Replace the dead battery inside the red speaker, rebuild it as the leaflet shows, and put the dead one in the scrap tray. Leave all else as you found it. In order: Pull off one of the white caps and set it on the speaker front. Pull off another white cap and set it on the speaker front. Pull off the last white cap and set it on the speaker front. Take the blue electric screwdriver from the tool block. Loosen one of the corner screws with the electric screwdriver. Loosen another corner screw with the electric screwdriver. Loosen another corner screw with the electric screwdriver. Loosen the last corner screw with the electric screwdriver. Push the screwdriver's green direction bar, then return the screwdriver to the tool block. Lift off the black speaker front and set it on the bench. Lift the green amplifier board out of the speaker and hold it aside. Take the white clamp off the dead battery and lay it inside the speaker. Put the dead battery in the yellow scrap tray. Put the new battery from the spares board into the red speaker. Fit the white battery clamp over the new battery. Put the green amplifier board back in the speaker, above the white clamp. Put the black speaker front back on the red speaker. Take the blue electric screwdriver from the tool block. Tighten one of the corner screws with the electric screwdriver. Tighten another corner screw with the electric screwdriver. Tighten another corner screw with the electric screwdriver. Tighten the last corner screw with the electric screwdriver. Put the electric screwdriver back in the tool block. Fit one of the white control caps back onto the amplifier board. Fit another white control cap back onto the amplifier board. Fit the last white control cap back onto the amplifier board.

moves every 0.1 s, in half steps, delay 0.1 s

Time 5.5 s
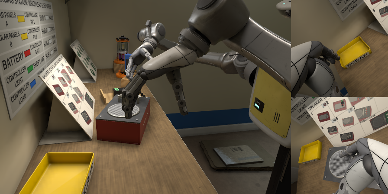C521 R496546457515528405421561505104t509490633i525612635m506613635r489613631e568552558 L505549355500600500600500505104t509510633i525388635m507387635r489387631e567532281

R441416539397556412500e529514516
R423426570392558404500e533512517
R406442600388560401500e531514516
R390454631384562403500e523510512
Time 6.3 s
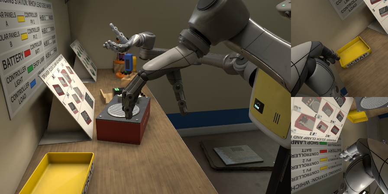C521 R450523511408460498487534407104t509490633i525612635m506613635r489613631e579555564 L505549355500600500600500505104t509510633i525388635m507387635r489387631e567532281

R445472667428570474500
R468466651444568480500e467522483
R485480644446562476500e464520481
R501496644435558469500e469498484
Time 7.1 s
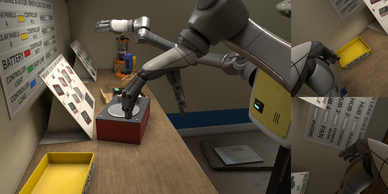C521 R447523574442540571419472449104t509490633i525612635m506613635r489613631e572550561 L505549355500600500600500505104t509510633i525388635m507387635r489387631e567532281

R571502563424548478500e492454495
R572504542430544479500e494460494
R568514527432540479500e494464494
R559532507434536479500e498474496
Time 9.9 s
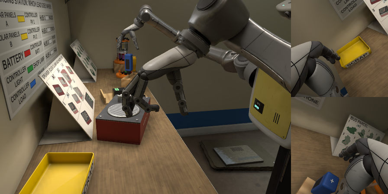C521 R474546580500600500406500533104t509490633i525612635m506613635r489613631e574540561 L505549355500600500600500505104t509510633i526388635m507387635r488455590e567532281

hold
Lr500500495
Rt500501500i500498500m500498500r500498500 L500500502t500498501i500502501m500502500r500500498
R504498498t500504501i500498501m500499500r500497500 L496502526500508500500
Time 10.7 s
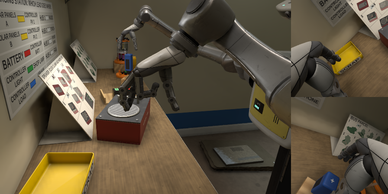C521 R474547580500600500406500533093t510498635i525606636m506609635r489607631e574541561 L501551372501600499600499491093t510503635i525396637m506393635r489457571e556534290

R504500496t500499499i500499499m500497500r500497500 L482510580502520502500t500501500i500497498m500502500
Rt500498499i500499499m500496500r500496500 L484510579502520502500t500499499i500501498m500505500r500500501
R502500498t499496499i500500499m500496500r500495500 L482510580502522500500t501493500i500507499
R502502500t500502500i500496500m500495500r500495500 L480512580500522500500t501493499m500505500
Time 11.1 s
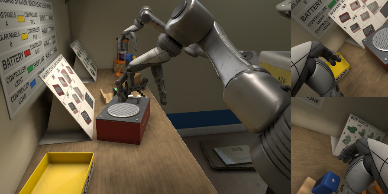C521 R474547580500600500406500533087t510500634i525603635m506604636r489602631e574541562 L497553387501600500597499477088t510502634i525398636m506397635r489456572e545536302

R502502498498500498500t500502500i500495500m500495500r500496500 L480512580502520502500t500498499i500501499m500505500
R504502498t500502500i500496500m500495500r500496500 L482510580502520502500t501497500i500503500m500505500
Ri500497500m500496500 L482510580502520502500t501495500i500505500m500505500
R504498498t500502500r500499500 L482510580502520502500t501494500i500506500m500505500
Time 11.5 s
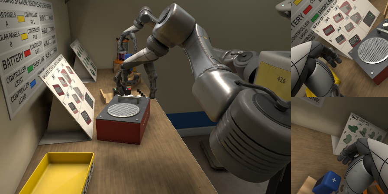C521 R474548580501600499406501533078t511503634i525597635m506597636r489597631e574541562 L492556405501600499593499463077t511496634i525402635m506403635r489457572e537539315

L480510580502520502500t501495500i500505500m500505500
L480510578502520502500t501495500i500505500m500505500
Rt500503500i500497500m500498500 L482512580500522502500t500491500i500505500r500500499
Rt500512500i500492500m500495499 L482510580502522502500t500499500i500501500m500501500
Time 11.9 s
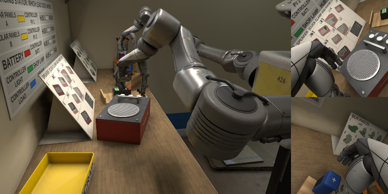C521 R474548580501600499406501533075t511505634i525596635m506596636r489597631e574541562 L488559423501600499586499448063t512489634i525409635m506409635r489457572e531540329

Rt500499500i500501500m500501500 L480508580502520502500t500498500i500503500m500503500
Rt500497499m500502500 L480510578502520502500t501497500i500505500m500505500e485498565
L480510580502520502500e487502567
L480510580502520502500t501496500i500505500m501505500e490502571
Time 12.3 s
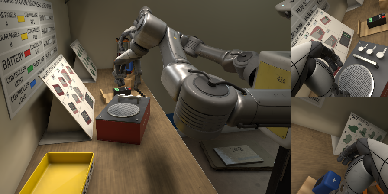C521 R474548580501600499406501533074t511506634i525596636m506596635r489597631e574541562 L483561441500600499577499436055t513485634i525414635m506414635r489457571e527540344

L482510580502520502500t501496500i500505500m501505500e492504575
L482508578502520502500t501496500i500505500m500505500
L480510578502520502500t501496500i500505500m500505500
L480510580502520502500i500505500m500505500
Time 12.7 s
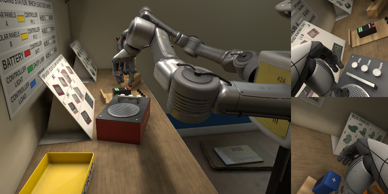C521 R474548580501600499406501533075t511506634i525596636m506596635r489597631e574541562 L478564459501600499566499425044t514480634i525420635m507420635r489457571e526540361

L482512574502518502500t501497500i500504500m500504500
L488524551502514502500t500497500
L494534525t501497500
L498524504502502502500t500497500i500502500m500502500
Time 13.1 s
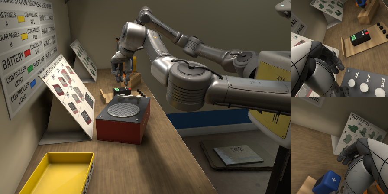C521 R474548581501600499406501533075t511506634i525596636m506596635r489597631e574541562 L475569471500600499558499418037t514477634i525424635m507424635r489457571e527542373

Lt501489498i500506499m500506498r500500498
L502498498t500499500i501500500m500499500r500500501
Lm500498501r500500501
Lt499504501m500497501
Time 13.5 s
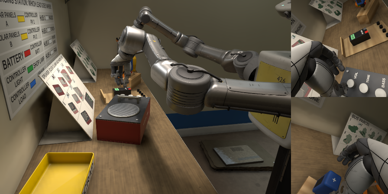C521 R474548580501600499406501533075t511506634i525596636m506596635r489597631e574541562 L475570471500600500558500418032t515473633i526425635m507425635r489457571e527542373

Li500499500
L504496496
L506494496
hold
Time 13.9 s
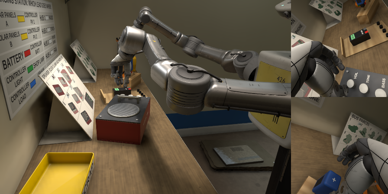C521 R474548580501600499406501533075t511506634i525596636m506596635r489597631e574541562 L475570471500600500558500418034t514475634i526424635m507424635r489457571e527542372

hold
hold
L500516496t500499500m500501500
L498536496t500493499i499503500m500504499r500500499
L500548496500502500500t500499500i499500500m500501500r500500501
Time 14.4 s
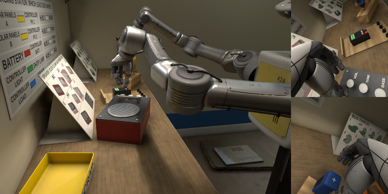C521 R474548580501600499406501533075t511506634i525596636m506596635r489597631e574541562 L475573471500600500558500418033t515474634i526424635m507425635r489457571e527545372

L502546498t500492499i499504500m500504499r500500499
L502542498t500502500i501500500m500499500r500500501
L502534498i501500500
L502520498t499504501m500498501
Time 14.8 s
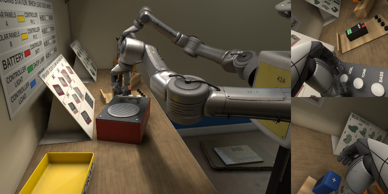C521 R474548580501600499406501533075t511506634i525596636m506596635r489597631e574541562 L475583470500600500557500418027t515470633i526427635m507427635r489457571e527551371

hold
L502500496
Lt500499500i500501500m500502500
Lt501496500i500505500m500505500
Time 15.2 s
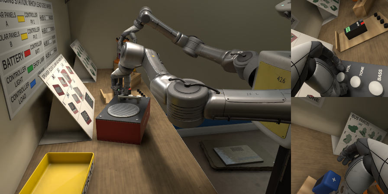C521 R474548580501600499406501533075t511506634i525596636m506596635r489597631e574541562 L475584471500600500557500418029t515471634i526426635m507426635r489457572e527551371

Lt501493500i500508500m500508500
Lt502491500i500510500m500510500
Lt501496500i500505500m500506500
Lt500500499i499501500m500501500
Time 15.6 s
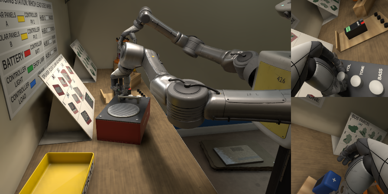C521 R474548580501600499406501533075t511506634i525596636m506596635r489597631e574541562 L475584470500600500557500418015t516466635i526434636m507435636r489457572e527552371

Lt501485495i498507497m499507496r500500498
Lt503470488i497515494m499513493r500500497
L502494498t505461481i497520492m499518490r500500497
L502476498t505462482m499517491r500500497
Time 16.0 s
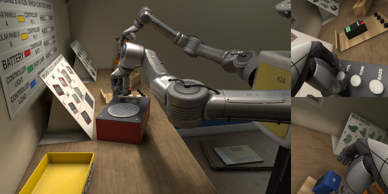C521 R474548580501600499406501533075t511506634i525596636m506596635r489597631e574541562 L475584470500600500557500418012t516463633i526434635m507436635r489456569e527552371

L504456498t504463482i496520492r500500497e500468506
L507444491t504464483m499518491r500500497
L513448481t504465483i495522491m500516492r500500497
L521464458t504465483r500499497
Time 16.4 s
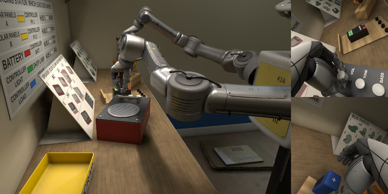C521 R475548580501600499406501533075t511506634i525596636m506596635r489597631e574541562 L476574469500600500557500418011t517462633i528434636m508437635r489456565e527545369

L531482433t504465483r500499497
L539492415t504466483i494521491r500499497
L545498408t504466484
L543504412t504467484i494520491r500499498
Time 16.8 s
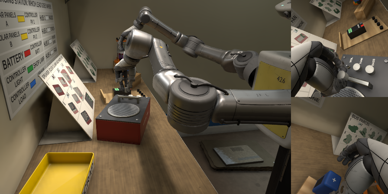C521 R474548580501600499406501533075t511506634i525596636m506596635r489597631e574541562 L483572453499600500557501418010t517462633i529434635m508437635r489455561e526548351

L538512423t504467484
L526528446t504467485i494520492m498516492r500498499
L514542471t504467484
L507548487t504466484
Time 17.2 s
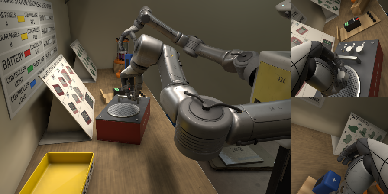C521 R475548580501600499406501533075t511506634i525596636m506596635r489597631e574541562 L488578441499600500557501418010t517462633i528434635m507437635r489453560e528553339

L506544496t504466484i494521491
L504524498500500498500t504467484
L502508498t504467484
Lt504466484i495522491
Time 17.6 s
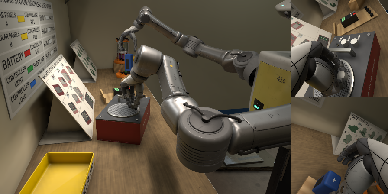C521 R474548580501600499406501533075t511506634i525596636m506596635r489597631e574541562 L489584441500600500557500418011t517462633i527434635m507437635r489453560e529557338

Lt504466484
Lt503473489i496517494m499512494
Lt501491497i498506498m500504498
Lt500501500i499499500m500499500
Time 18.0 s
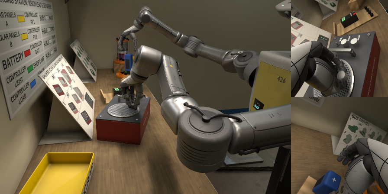C521 R474548580501600499406501533075t511506634i525596636m506596635r489597631e574541562 L489584441501600500557500418011t516463633i528434636m506437635r489453560e529557338

hold
Li500499500m500499500
Lt500500499i500499500m500499500
Lt500502500i500497500m500497500
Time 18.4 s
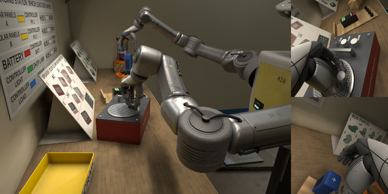C521 R474548580501600499406501533075t511506634i525596636m506596635r489597631e574541562 L489584441501600500557500418016t516465633i527432635m507435635r489453560e529557338

Lt499506500i499493500m500492500r500502503
Lt498510501i500488500m500487500r500503507
Lt499507500i499488500m500492500r500503507
Li498491500r500501506
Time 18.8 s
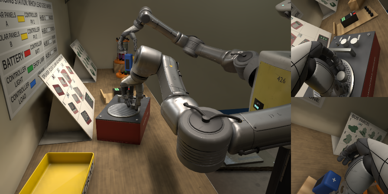C521 R474548580501600499406501533075t511506634i525596636m506596635r489597631e574541562 L489584441501600500557500418036t515474634i526420635m507423635r489456567e529557338

Lt500501500r500500504
L502494498i499499500m500501500r500500503
L502476498e498478500
L502456502i500504500e495468510
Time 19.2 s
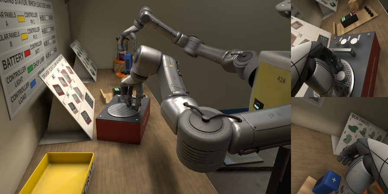C521 R474548580501600499406501533075t511506634i525596636m506596635r489597631e574541562 L488581440500600500557500418037t514475634i525418635m507424635r489456571e529555338

L498448526i501505500r500500501e491464535
L494454555i501505500
L490468575
L487480587
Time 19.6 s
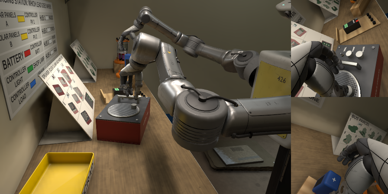C521 R475548580501600499406501533075t511506634i525596636m506596635r489597631e574541562 L487573451501600500557499418034t514475634i526424635m507424635r489456571e526548349

L487488589
L490494581
L494510553
L498524524
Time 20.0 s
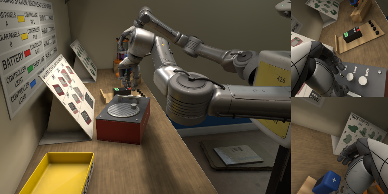C521 R474548581501600499406501533075t511506634i525596636m506596635r489597631e574541562 L484573468501600499557499418034t514475634i526424635m507424635r489456572e526545366

L500520506
hold
hold
hold
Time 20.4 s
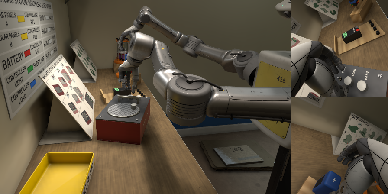C521 R474548580501600499406501533075t511506634i525596636m506596635r489597631e574541562 L484576469501600500557500418034t514475634i526424635m507424635r489456572e526547366

L502508500t500498500i500502500m500502500
L504516500t500493499i499503500m500503500r500500499
L504524498t500500501i500500501m500500501r500501500
L502526498t500497500i500501500m500501500r500500499
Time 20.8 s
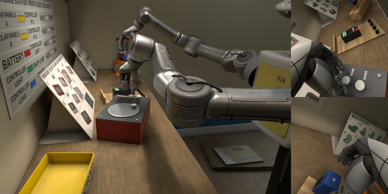C521 R474548580501600499406501533075t511506634i525596636m506596635r489597631e574541562 L484579469501600500557499418029t515471634i525426635m507426635r489457571e526549366

L502528498t500501500i501500500m501500500r500500501
L504526498i500501500
L504516498
Lm499500500
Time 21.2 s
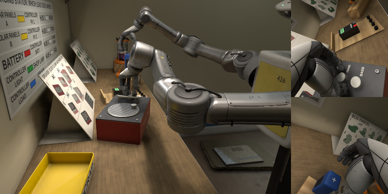C521 R474548580501600499406501533075t511506634i525596636m506596635r489597631e574541562 L484584469501600500557500418029t515471634i526426636m507426635r489457572e526553366

Lt500502501r500500499
L502498498t500500501i500502500m500502500
Lt501497500i500506500m500505500
Lt501493500i500509500m500508500
Lt502490500i500506500m500510500
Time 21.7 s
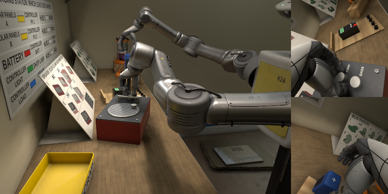C521 R474548580501600499406501533075t511506634i525596636m506596635r489597631e574541562 L484584469501600500557500418020t515468634i526432636m507431635r489457571e526553366

Lt501496500i500506500m500505500
Lt500499499i500503499m500501499
Lt501484494i498509496m500507496r500500499
Lt504469487i497515494m499513493r500500497
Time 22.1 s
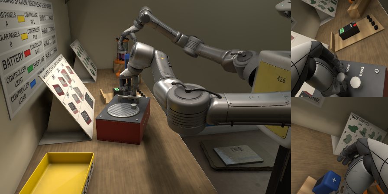C521 R474548580501600499406501533075t511506634i525596636m506596635r489597631e574541562 L484584469501600500557500418014t516465634i526436635m507435635r489457570e526553366

L502494498t504469487i497515494m499513493r500500497
L502478498t503473490m499512495r500500497
L502460498t502474490r500500497
L504450494t502474490r500500497
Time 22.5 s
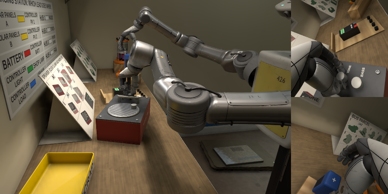C521 R474548580501600499406501533075t511506634i525596636m506596635r489597631e574541562 L484581469500600500557500418012t516464634i526435635m506436635r489457567e526551366

L501450486t502474490r500500497
L495462464t502474490r500499497e498474476
L491478441t502474490r500499497e497488456
L488488421t502472488i497516494m500513494
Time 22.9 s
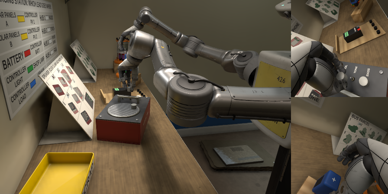C521 R474548580501600499406501533075t511506634i525596636m506596635r489597631e574541562 L483573462500600500557500418012t516464634i526435635m506436635r489456563e526546360

L487494413t503468486i497518493m500514493r500499498
L489504417t504465484i497520492m499516492
L490516431t504463482i496521491m499517491r500498499
L495530456t504464482
